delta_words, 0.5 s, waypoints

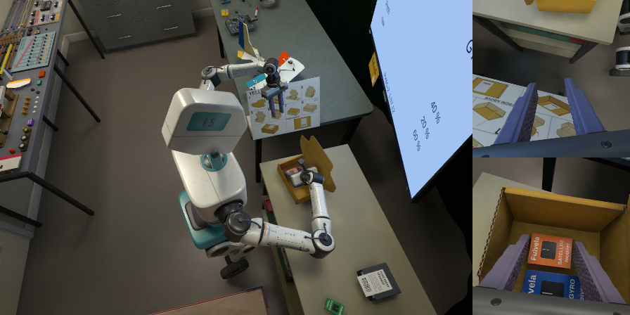R 217 1281 662, -22 79 57, 93 0 37, 64. L 143 1084 909, 15 96 -25, -83 -1 -55, 40. Base. Camera 1303, -6 86 51, 100 7 0

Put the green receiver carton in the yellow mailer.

R up 46 near 1 tipaway 0 open 6 L left 1 B500500500
